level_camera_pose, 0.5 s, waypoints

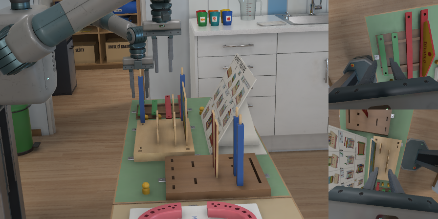R -18 405 1698, 0 100 1, -100 0 -1, 36. L -128 605 2068, 0 100 0, 100 0 1, 46. Base. Camera 660, -1 31 95, 100 4 0
R495601675500600501400500499036 L468651767500600500600500501046 B500500500

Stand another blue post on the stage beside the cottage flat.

R523602630500600501400500499039
